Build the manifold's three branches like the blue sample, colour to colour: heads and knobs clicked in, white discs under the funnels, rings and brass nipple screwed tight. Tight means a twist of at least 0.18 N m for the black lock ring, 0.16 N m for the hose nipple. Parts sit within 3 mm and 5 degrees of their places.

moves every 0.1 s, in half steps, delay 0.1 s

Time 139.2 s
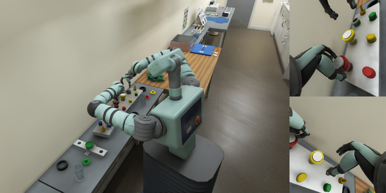C534 R467703591499600500418500557062t513502605i517576605m503576605e557635586 L450719559500600500543500410021t514484591i514438591m505462553e436666467

Lt498506500i499493500m500501503
Lt498506500i499493501m500501506
Lt499506500i499493501m500502506
R501492497 L501494496i500499501m500500505
R501474497 L501474496i500501500m500500504
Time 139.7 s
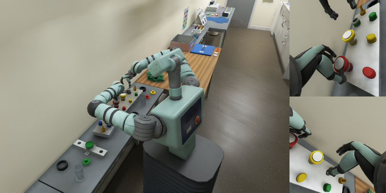C534 R467703591499600500418500557062t513502605i517576605m503576605e557635586 L450719559500600499543500410030t512490591i513430592m505464559e436666467

R501452496 L501446497t501499500
R502442495 L501424496
R503442497 L501408496t501498500i500501500
R501452497e499478490 L501404497
R499468498e497484492 L501406497
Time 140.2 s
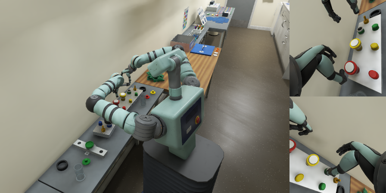C534 R467691591499600500418500557062t513502605i517576605m503576605e560630585 L450702559500600500543500410029t513490591i513432592m505464562e436657466

R499482498e495496498 L501418497
L499434498
L501452497
L501468497
L501482497
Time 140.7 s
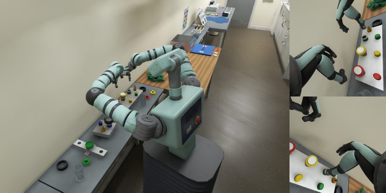C534 R467688591499600500418500557062t513502605i517576605m503576605e560628584 L450684559500600500543500410029t513489591i513432592m505464562e437647466

hold
hold
hold
B498503503
B492512510
L499496492 B484523521
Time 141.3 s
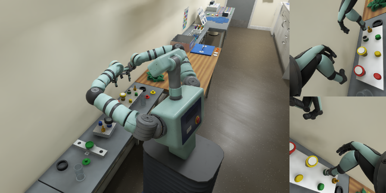C534 R466688590499600499417500556062t513502605i517576605m503576605e560628583 L449683558500600499544499410029t513489591i513432592m505464562e438646465

B476534531
B470542538
B467547541
B467547542
B469543539
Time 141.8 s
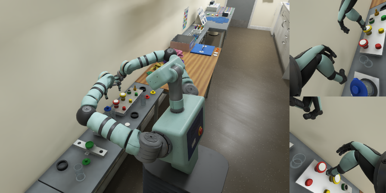C534 R449687550500600500411499545062t513502605i517576605m503576605e544628560 L436683515500600500555500417029t513489591i513432592m505464562e436645427

B474536533
B481527525
B489516515
hold
hold
